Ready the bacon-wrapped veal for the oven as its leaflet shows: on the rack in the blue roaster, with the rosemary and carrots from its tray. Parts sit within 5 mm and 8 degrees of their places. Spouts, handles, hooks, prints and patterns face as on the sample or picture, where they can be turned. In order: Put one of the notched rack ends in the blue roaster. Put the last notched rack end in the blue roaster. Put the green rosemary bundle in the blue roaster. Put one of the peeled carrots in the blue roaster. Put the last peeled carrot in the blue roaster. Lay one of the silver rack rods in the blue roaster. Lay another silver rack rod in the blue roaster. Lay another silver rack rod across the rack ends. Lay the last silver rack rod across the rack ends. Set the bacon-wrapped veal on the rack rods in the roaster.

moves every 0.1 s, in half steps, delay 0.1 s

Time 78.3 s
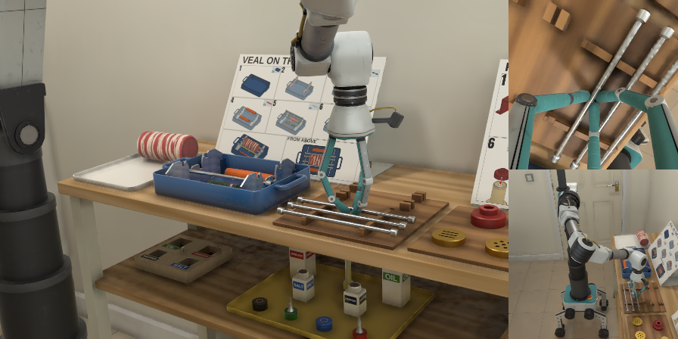C517 R539608536500600500438500421008t500488698i508506697m492506697e517491458

R497466501m502496500
R496450500
R489428508i497497499m503497499
R477414522
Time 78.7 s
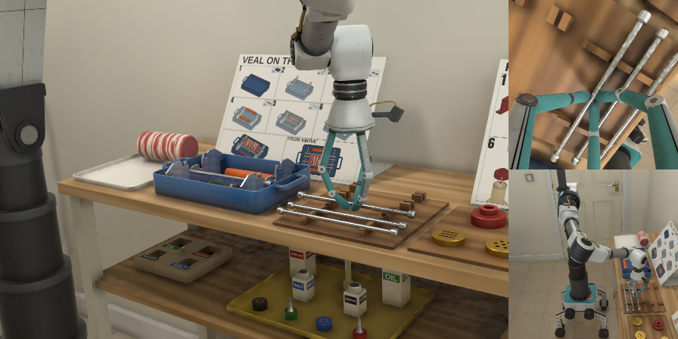C517 R539604536500600500438500422008t500489698i508506697m493506698e517490456

R454414548
R429426573e516484534
R411450593
R401470604
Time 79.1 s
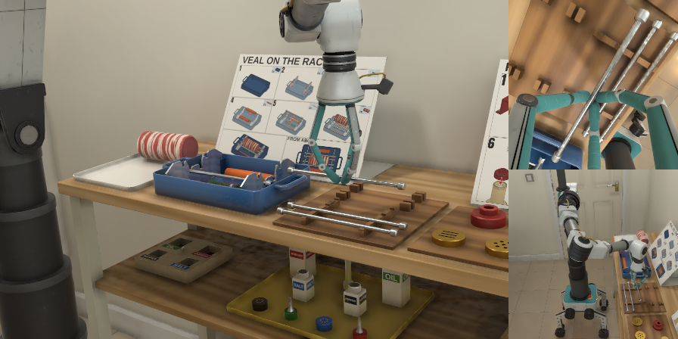C517 R533592542500600501438500421007t500489698i507506697m493506698e517487457

R397486608
R394492609500498500500
R394496609
R394496609e519510617
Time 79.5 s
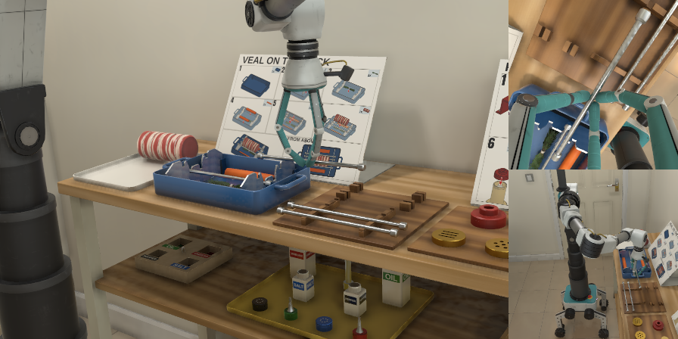C517 R516588560500600500438500421007t500489698i507506697m493506698e523488476

R394498609e513510623
R394496609e507510626
R394498609e501514625
R398500606e493516628
